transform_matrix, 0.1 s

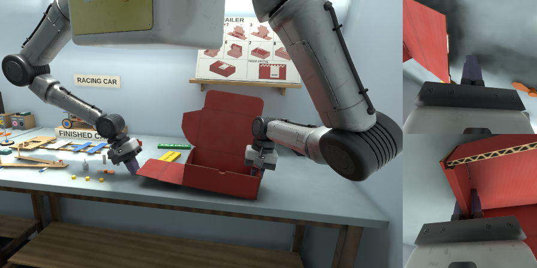R 324 -145 36, -6 9 -99, -50 86 11, 8. L 117 210 26, 23 -39 -89, -45 77 -45, 0. Base. Camera -369 -450 395, 76 59 -28, 62 -78 4
right matrix: -0.864 -0.501 -0.055 0.324 -0.504 0.858 0.095 -0.145 0.000 0.109 -0.994 0.036; gripper: 0.008
left matrix: -0.863 -0.450 0.230 0.117 -0.505 0.769 -0.392 0.210 0.000 -0.455 -0.891 0.026; gripper: 0.000
base: 0.000 0.000 0.000

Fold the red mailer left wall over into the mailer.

right matrix: -0.864 -0.501 -0.056 0.324 -0.504 0.858 0.098 -0.145 -0.001 0.112 -0.994 0.037; gripper: 0.000
left matrix: -0.863 -0.409 0.297 0.128 -0.505 0.701 -0.504 0.190 -0.002 -0.585 -0.811 0.025; gripper: 0.015
